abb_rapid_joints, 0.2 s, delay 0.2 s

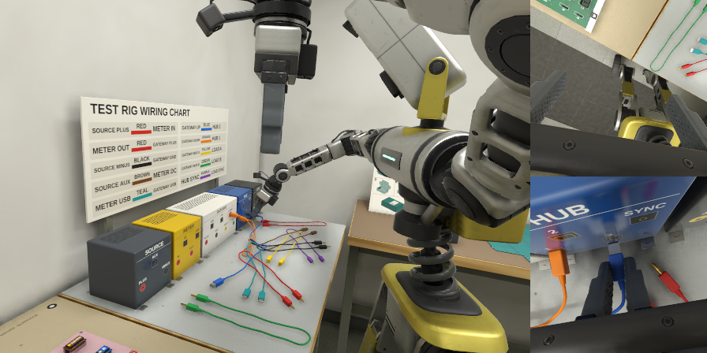R joints 54 89 -82 92 73 -36 29, 426 -552 54, 47 -13 -87, -27 -96 0, 14. L joints 139 54 -101 106 -54 109 -125, 343 242 423, 0 0 -100, 0 -100 0, 110. Torso joints 480. Base. Camera 329 635 453, 5 -98 -20, -100 -7 6
T_ROB_R: MoveAbsJ [54.3,88.8,-81.9,91.7,72.9,-35.7,29.4], vmax, fine, tool0;
T_ROB_R: g_MoveTo 13.9;
T_ROB_L: MoveAbsJ [139.2,54.2,-101.5,105.9,-53.9,109.4,-124.9], vmax, fine, tool0;
T_ROB_L: g_MoveTo 110.0;
Set_torso [479.6];
Set_base [0.0,0.0,0.0];

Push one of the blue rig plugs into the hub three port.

T_ROB_R: MoveAbsJ [55.3,84.8,-80.5,85.9,75.6,-38.3,25.2], vmax, fine, tool0;
T_ROB_R: g_MoveTo 0.0;
T_ROB_L: MoveAbsJ [139.1,53.9,-101.6,105.6,-54.0,109.3,-124.9], vmax, fine, tool0;
